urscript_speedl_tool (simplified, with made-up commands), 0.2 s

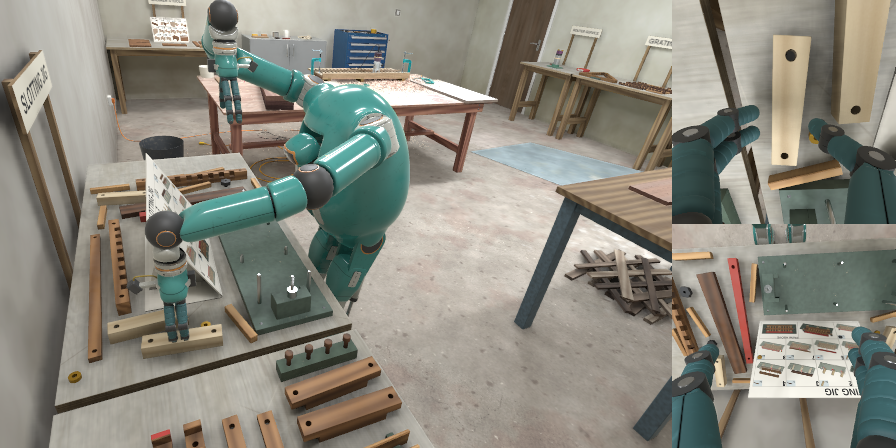R -273 321 1126, 0 100 0, 42 0 -91, 126, tips 0 -75 146, 12 74 147, -12 74 147. L -285 652 640, 1 100 -3, -29 3 96, 48, tips 0 33 146, 12 -32 146, -12 -32 146. Base. Camera 721, 4 51 86, 100 -8 0

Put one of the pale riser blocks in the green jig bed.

right: speedl(in_tool([0.000, 0.000, 0.000, 0.00, 0.00, 0.00]), a=5)
right: rq_move(0)
right: set_thumb([0.000, 0.000, 0.000])
right: set_index([0.000, 0.000, 0.000])
right: set_middle([0.000, 0.000, 0.000])
left: speedl(in_tool([-0.008, 0.012, 0.059, -0.01, -0.04, 0.00]), a=5)
left: rq_move(158)
left: set_thumb([0.000, 0.000, 0.000])
left: set_index([0.000, 0.000, 0.000])
left: set_middle([0.000, 0.000, 0.000])
set_base([0.000, 0.000, 0.00])
